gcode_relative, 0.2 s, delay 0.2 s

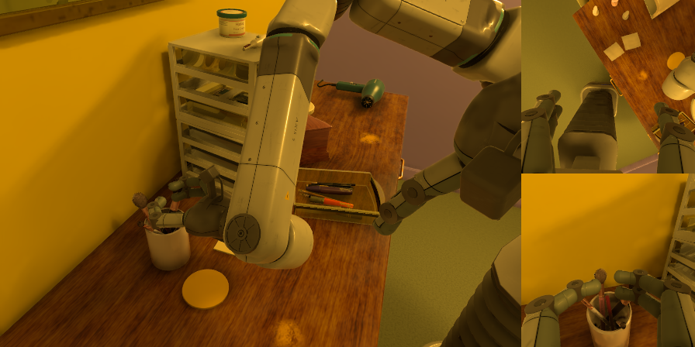R 579 -513 958, 39 -91 -15, -92 -40 0, 16, tips 0 -17 130, 12 15 130, -12 16 130. L 483 -88 1139, 0 0 -100, 0 -100 0, 126, tips 0 75 145, 12 -74 147, -12 -74 147. Camera 696 -42 1335, -45 -68 -57, -85 53 4

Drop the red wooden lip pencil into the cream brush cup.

T1 G91 G1 X-6.5 Y15.1 Z28.1 A0.0 B0.0 C0.0 S33.5
T1 M100 (thumb) 0.0 -7.3 0.0
T1 M100 (index) 0.0 6.6 0.0
T1 M100 (middle) 0.0 6.6 0.0
T2 G91 G1 X-0.4 Y-0.1 Z0.2
